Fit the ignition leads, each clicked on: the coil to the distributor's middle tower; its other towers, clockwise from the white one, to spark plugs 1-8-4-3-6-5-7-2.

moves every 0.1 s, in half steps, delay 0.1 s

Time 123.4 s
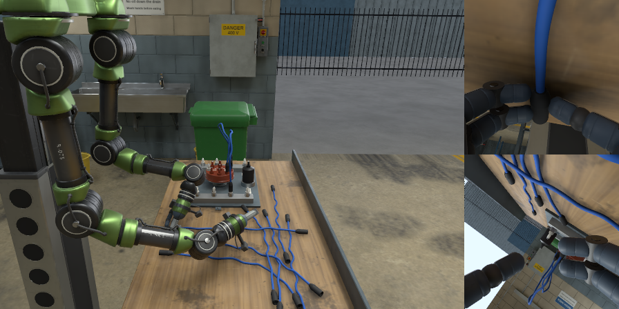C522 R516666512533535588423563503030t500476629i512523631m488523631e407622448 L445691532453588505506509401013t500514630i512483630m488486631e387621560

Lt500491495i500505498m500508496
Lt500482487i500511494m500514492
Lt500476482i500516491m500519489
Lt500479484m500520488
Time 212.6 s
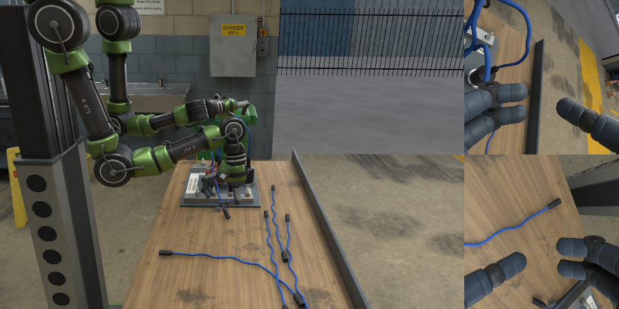C522 R491636490450587505419452534027t500478630i512521630m488521631e423600476 L512601595547554570574433502026t500522629i512479630m488479631e393602585

L480630397467482535500
L486632402467482537500
L491636407465480538500
L492638408463478539500
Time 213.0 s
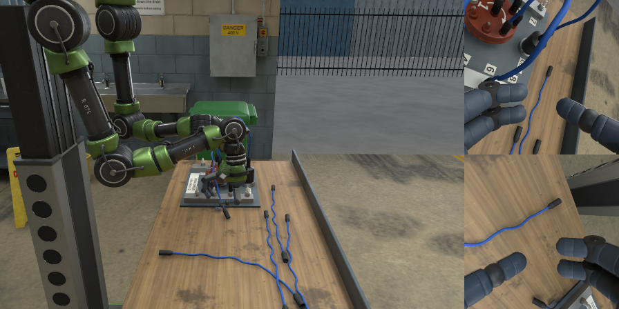C522 R491636490450587505419452534027t500478630i512521630m488521631e423600476 L508624577527574562585451521026t500522629i512479630m488479631e402602582

L492638408463474542500
L485634408464470544500
L478632408465466546500
L473626423471470540500
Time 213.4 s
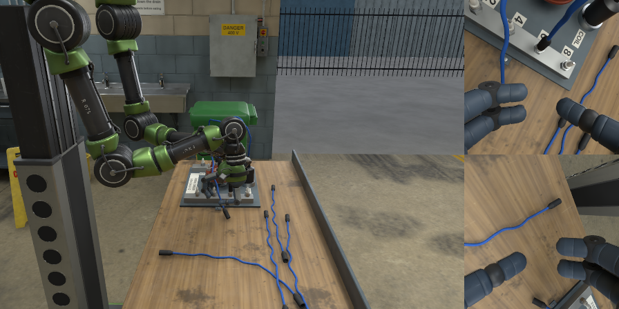C522 R491636490450587505419452534027t500478630i512521630m488521631e422600476 L506649560497589546588480543026t500522629i512479630m488479631e416601573

L478622450479480527500
L483608480490490514500
L487588499494496506500
L492558505
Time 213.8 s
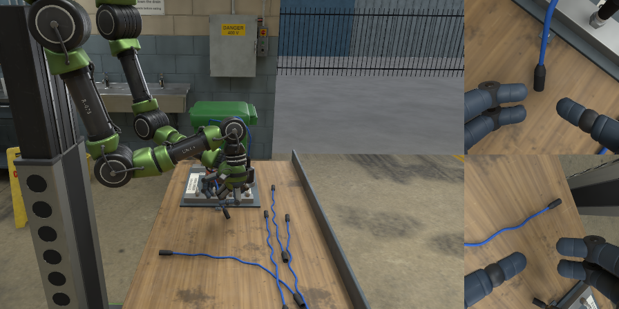C522 R491636490450587505419452534027t500478630i512521630m488521631e422600476 L503670552478591535584499554026t500522629i512479630m488479631e428597566

L494530506
hold
hold
hold
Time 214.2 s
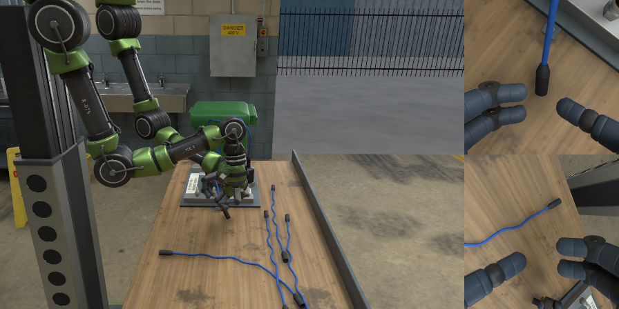C522 R491636490450587505419452534027t500478630i512521630m488521631e422600476 L502675552477591534584500555026t500522629i512479630m488479631e429597566

hold
L495508508495500496500t500502500i500498500m500498500
L493518516489498490500
L489528524483498487500
L485532526480498487500
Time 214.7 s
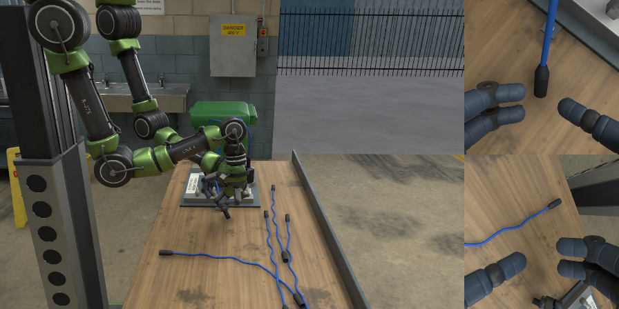C522 R491636490450587505419452534027t500478630i512521630m488521631e422600476 L501677554480593531583500555029t500523629i512478630m488478631e427598567

L487534525484498489500
L488534519489498493500
L494534513
L494532509
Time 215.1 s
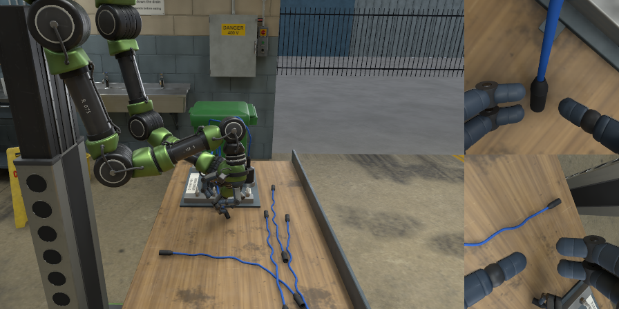C522 R491636490450587505419452534027t500478630i512521630m488521631e422600476 L500683557485596522583500556030t500524629i512477630m488477631e421600572

L496520505499500498500
hold
hold
hold
